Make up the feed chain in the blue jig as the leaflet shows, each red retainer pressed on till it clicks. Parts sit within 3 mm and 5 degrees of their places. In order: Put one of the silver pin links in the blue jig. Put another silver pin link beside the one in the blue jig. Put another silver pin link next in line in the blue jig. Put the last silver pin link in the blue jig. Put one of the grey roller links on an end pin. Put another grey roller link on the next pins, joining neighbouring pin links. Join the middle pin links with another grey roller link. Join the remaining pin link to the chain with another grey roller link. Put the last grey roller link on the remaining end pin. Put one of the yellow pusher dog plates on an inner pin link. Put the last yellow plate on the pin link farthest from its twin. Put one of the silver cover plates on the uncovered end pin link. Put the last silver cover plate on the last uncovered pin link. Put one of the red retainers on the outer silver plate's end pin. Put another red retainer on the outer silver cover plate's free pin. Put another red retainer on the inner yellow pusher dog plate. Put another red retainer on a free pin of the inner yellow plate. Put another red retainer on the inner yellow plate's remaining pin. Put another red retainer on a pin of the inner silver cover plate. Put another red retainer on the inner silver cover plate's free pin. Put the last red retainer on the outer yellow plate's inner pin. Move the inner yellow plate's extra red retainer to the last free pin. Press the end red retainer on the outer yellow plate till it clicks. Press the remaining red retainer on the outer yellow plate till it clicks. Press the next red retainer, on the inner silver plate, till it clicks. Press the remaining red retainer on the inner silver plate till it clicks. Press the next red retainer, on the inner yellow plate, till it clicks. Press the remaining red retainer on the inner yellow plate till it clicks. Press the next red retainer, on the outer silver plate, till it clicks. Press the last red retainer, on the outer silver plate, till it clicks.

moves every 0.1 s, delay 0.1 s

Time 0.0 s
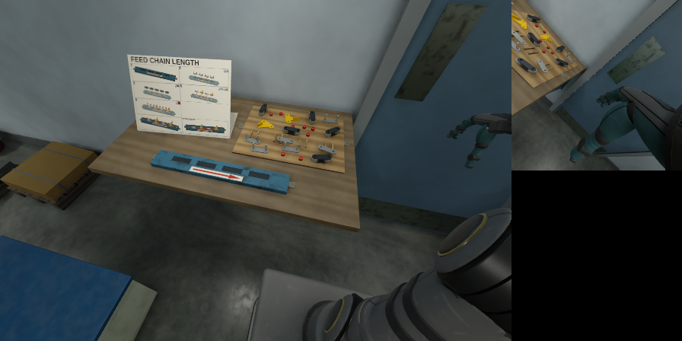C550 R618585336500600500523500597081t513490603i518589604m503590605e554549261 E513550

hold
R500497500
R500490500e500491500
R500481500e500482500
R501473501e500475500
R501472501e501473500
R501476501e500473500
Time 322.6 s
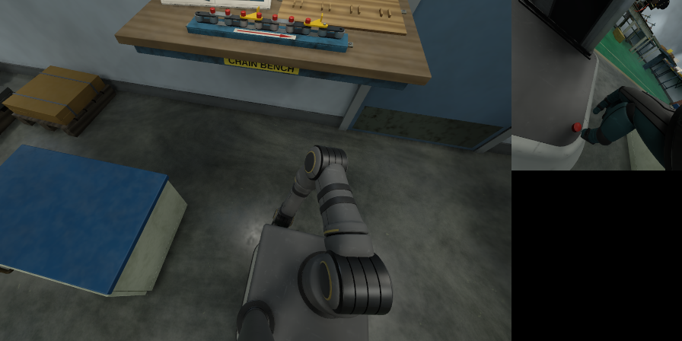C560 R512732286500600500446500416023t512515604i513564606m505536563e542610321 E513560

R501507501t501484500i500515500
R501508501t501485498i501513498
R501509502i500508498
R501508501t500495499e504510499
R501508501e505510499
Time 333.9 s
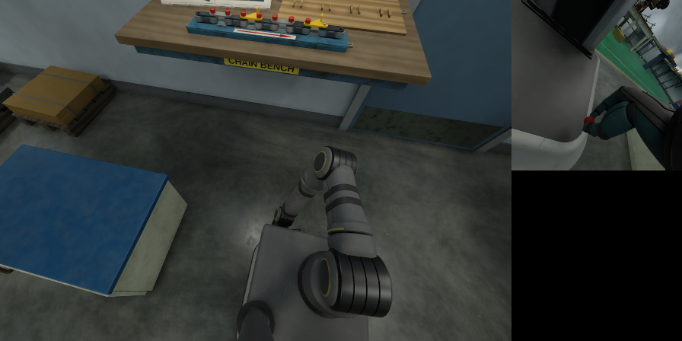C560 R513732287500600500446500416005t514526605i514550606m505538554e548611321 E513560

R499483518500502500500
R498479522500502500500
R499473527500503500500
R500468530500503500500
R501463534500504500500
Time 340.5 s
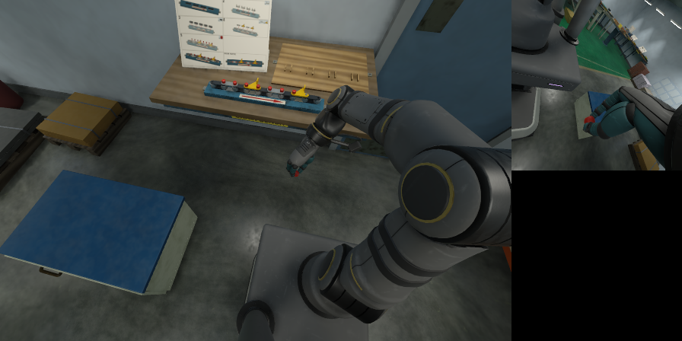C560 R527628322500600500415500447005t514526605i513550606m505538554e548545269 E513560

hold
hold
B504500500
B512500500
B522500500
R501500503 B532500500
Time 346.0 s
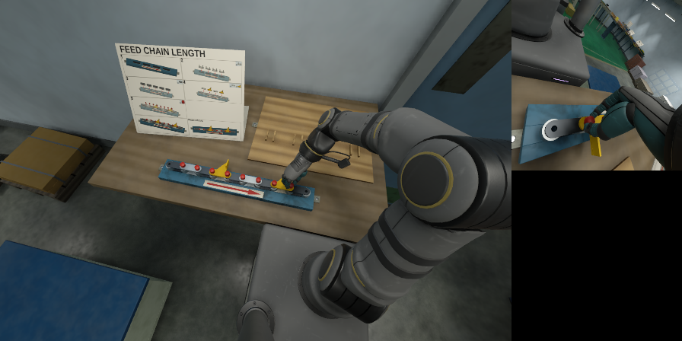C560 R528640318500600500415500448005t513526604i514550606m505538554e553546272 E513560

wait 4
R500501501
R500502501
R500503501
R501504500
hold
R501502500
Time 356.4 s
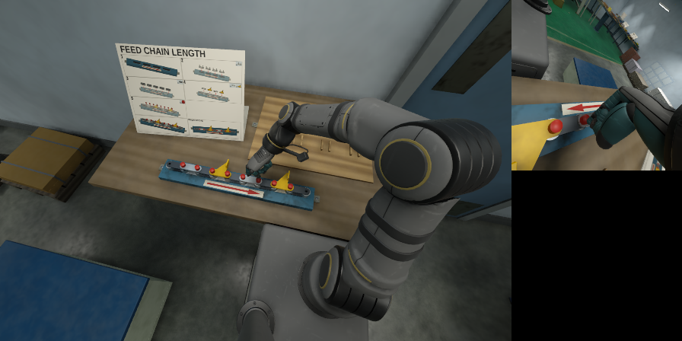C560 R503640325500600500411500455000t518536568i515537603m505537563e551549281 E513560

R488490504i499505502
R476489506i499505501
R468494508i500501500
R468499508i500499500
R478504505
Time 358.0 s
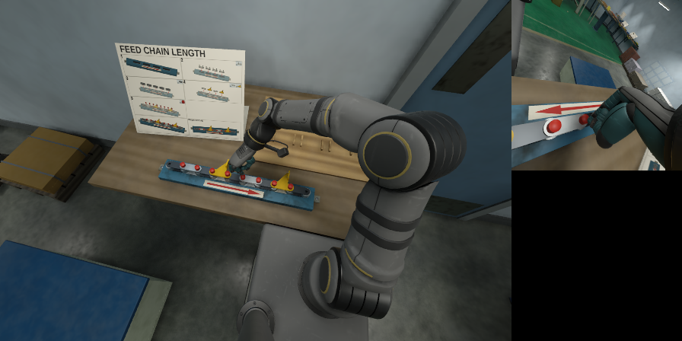C560 R490639328500600500411500455000t518537568i515539604m505537563e548552286 E513560

R468493507
R469499508
R478504505
R489508503
R497510501500501501500
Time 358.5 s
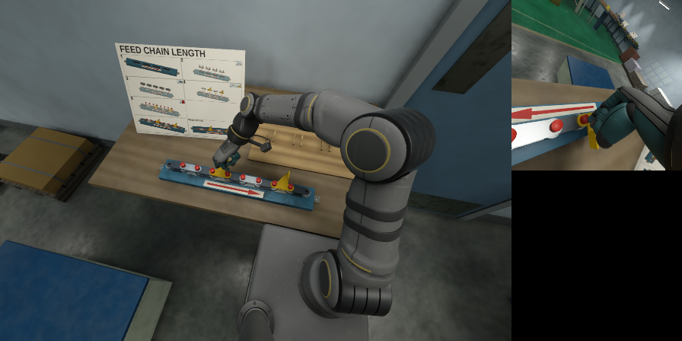C560 R479639331501600500411501455000t518537568i515541605m505537563e544556291 E513560

R501512500
R502509500
hold
hold
R502500501i499502501
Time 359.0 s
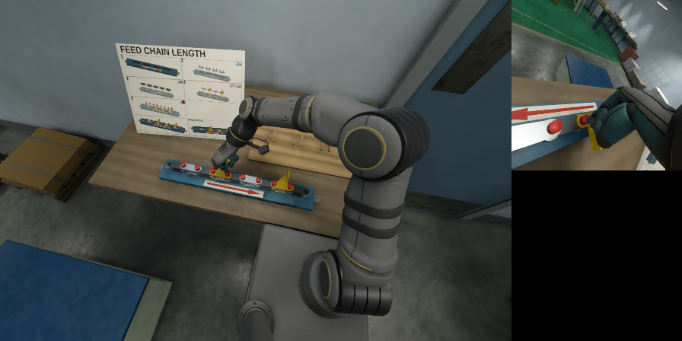C560 R478640331500600500411500455000t518537568i515539604m505537563e544556293 E513560

R499494502
R488491504
R476489506
R469494507i500501500
R469499507
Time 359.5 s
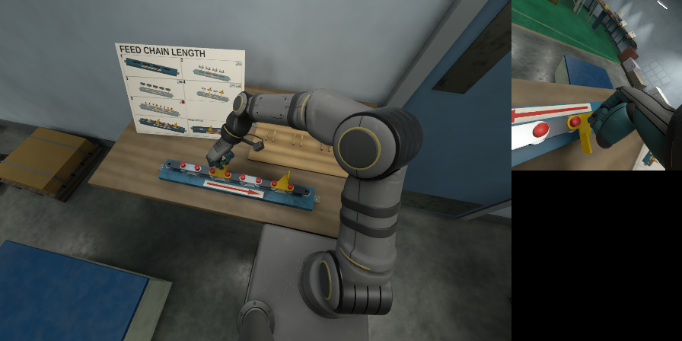C560 R473638332500600500411500455000t518537568i515540604m505537563e542557293 E513560

R478504505
R489507503
R497510501i500501501
R501512500
R501509500
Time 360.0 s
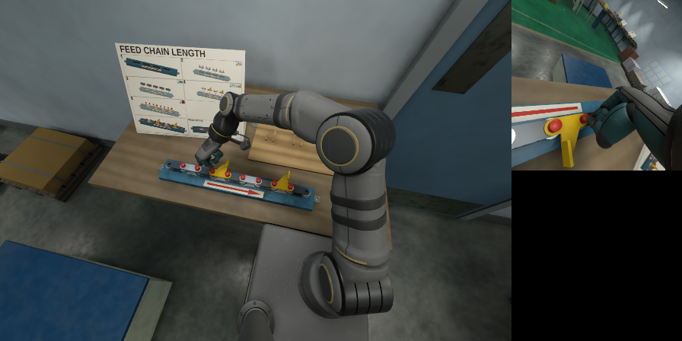C560 R466640334500600500411500455000t518537568i515538604m505537563e538561297 E513560

hold
Ri499504502
R503507500i499505502
Ri499506502
Ri499505502
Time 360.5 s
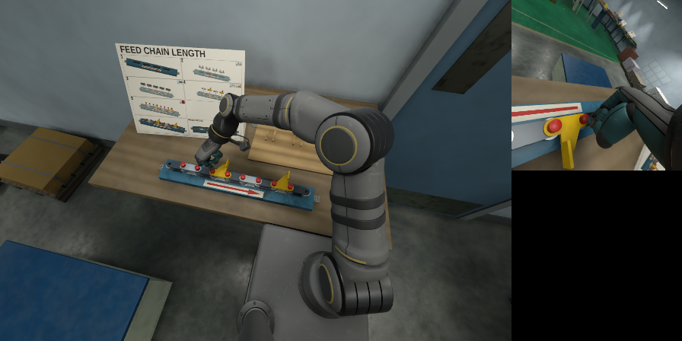C560 R466640334500600500410500455000t518537568i515537603m505537563e538561298 E513560

R502503500
R501496500
R494492502i499507502
R482489504i499507502
R472491506i500502501
R468496507i500498499
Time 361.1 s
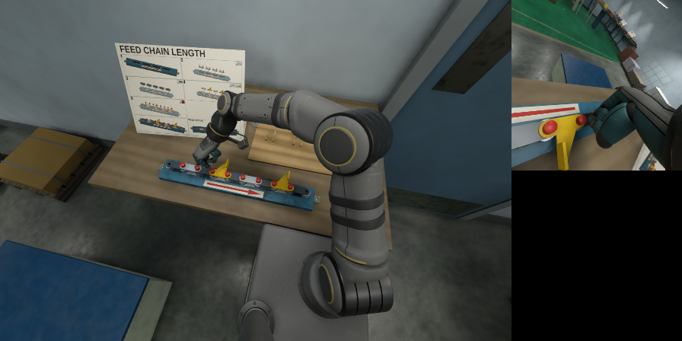C560 R464638335500600500411500455000t518537568i514543605m505537563e537562298 E513560

R473502506
R483506504
R494509502i500497499
R500511501
R501510500
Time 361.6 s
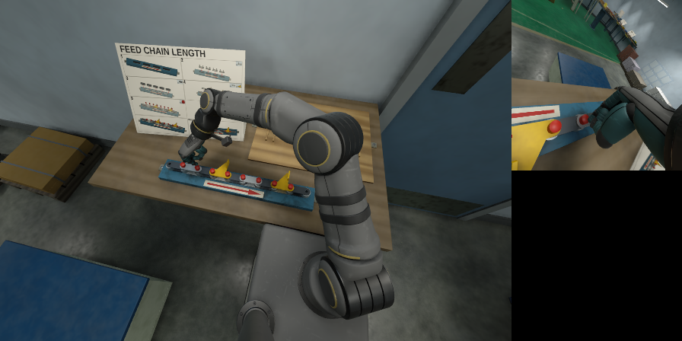C560 R454640337500600500411500455000t518537568i515539604m505537563e530567301 E513560

R501508500i500501501
R502507500i500502501
hold
Ri499504502
hold
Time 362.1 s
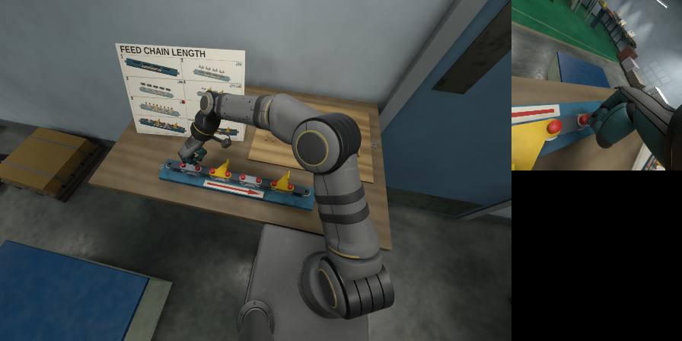C560 R453640337500600500410500455000t518537568i515536603m505537563e530568302 E513560

Ri499505502
R502507500i499508503
R502508500i498508503
R502509500i499507502
R502510501i498509503
Ri498508503
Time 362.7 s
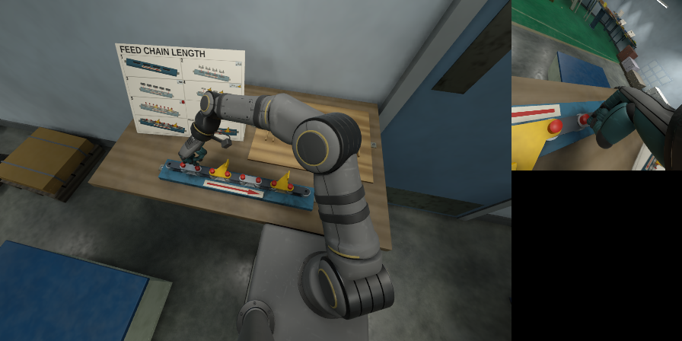C560 R453640337500600500410500455000t518537568i515536603m505537563e530568302 E513560

hold
Ri498510503
Ri498511503
Ri498512503
Ri498511503
R501505500i498511503
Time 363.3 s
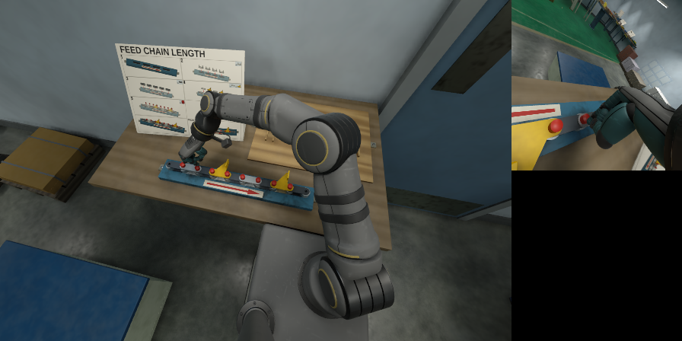C559 R447639337500600500411500455000t518537568i515536603m505537563e523566302 E513560

R500497500i498512503
R493491502i498512503
R481488505i498513503
R472490507i499504501
R468496508i500498499
R473502506i501496499
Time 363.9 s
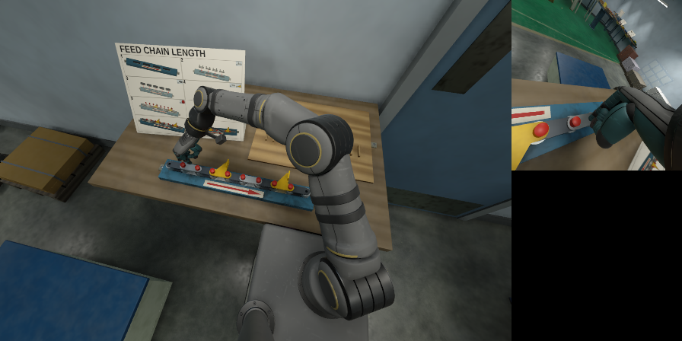C560 R447637339500600500411500455000t518537568i514544606m505537563e524572302 E513560

R484506504
R494509501
R499511500
R500510500
R501508500
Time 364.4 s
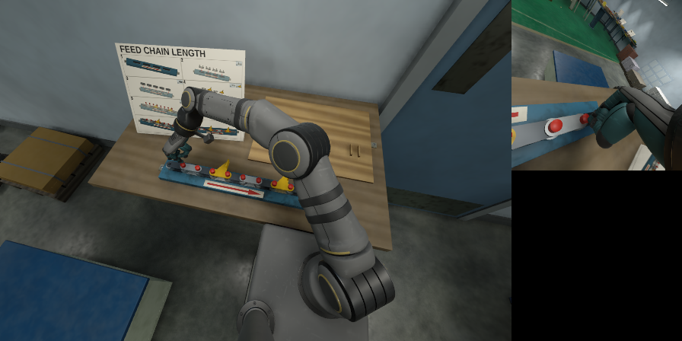C560 R441640340500600500411500455000t518537568i515540605m505537563e521576304 E513560

hold
hold
R502501497i499502501
R501494493i499503501
R500481488
R498467486
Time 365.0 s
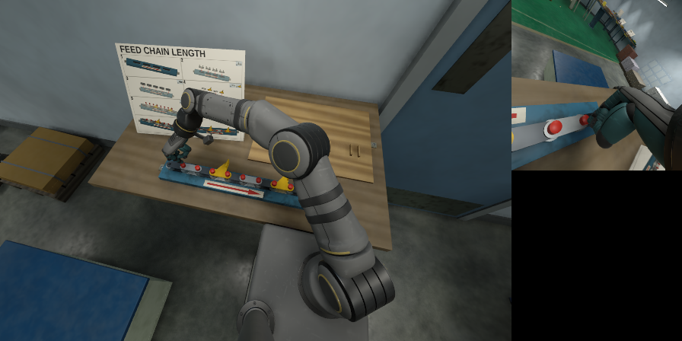C560 R441640339500600500411500455000t518537568i514540605m505537563e521574303 E513560

R499457489i500499500
R500457493i500499500
R501464497
R501473498
R501484500
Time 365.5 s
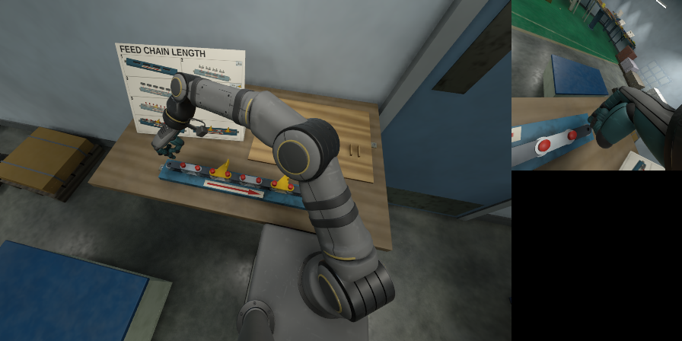C560 R440625335500600500410500455000t518537568i514540605m505537563e522569299 E513560

hold
hold
hold
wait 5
Rt500500502i500503501
Rt499498514i499515504m500500510
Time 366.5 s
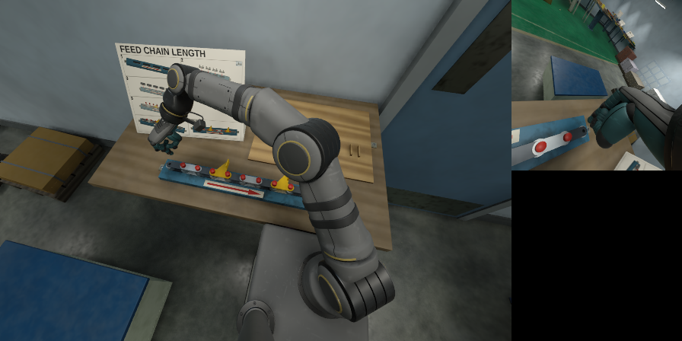C560 R440621335500600500411500455000t518537568i515540604m505537563e522568299 E513560

Rt497484532i500532504m499508527
Rt495461533i501539500m498532539
Rt496457521i503535497m499550531
Rt498468506i504523496m499544515
Rt499484499m500524503
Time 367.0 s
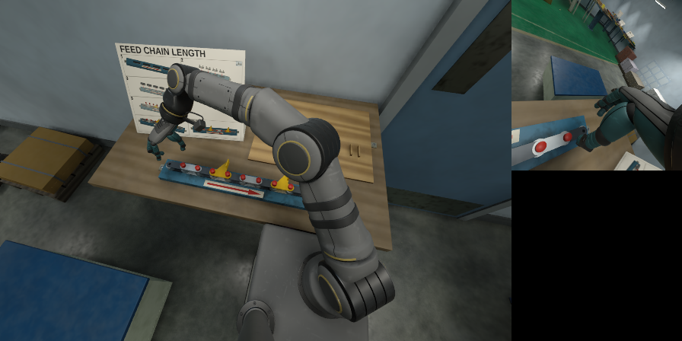C560 R440621335500600500411500455064t513500605i516581607m503573605e522568299 E513560

Rt500493498m500510499
Rt500497499
hold
hold
hold
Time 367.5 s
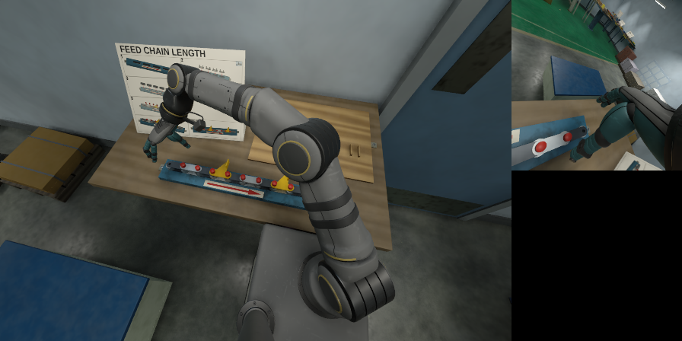C560 R440621335500600500411500455081t513490603i518589604m503590605e522568299 E513560

hold
hold
hold
hold
hold
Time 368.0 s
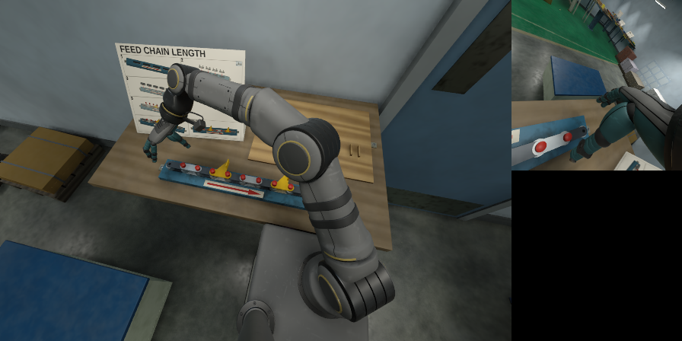C560 R440621335500600500411500455081t513489603i518589604m503590605e522568299 E513560

done
